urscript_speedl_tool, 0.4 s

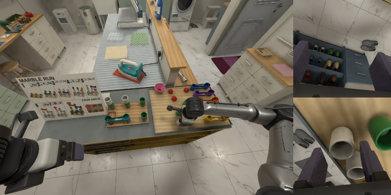R 220 577 205, 0 100 0, 16 0 99, 52. L -238 317 0, 0 100 0, 95 0 31, 94. Base. Head -18 57. Camera 656, 0 84 54, 100 0 0

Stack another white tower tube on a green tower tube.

speedl(in_tool([0.003, 0.002, 0.087, 0.00, 0.00, 0.00]), a=5) # right
rq_move(169) # right
speedl(in_tool([0.000, 0.000, 0.000, 0.00, 0.00, 0.00]), a=5) # left
rq_move(0) # left
set_base([0.000, 0.000, 0.000])
set_head([0.00, 0.00])
